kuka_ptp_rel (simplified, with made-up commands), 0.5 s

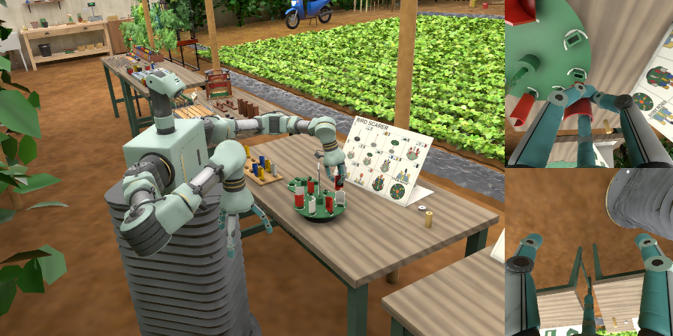R joints 102 62 -77 126 -121 133 108, 368 -290 278, 1 0 -100, -1 100 0, 142, tips 0 -82 147, 71 41 147, -71 41 147. L joints 71 55 -66 94 -142 104 89, 569 360 124, 25 -1 -97, 6 100 1, 3, tips 0 6 145, 10 8 143, 6 -7 142. Torso joints 322. Base. Camera 744 -1220 942, -30 86 -42, 95 29 -9

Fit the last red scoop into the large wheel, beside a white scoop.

L: PTP_REL {A1 -3.07, A2 -0.51, A3 0.33, A4 -1.01, A5 -0.46, A6 -3.23, A7 1.03}
L: GRIP(12.8)
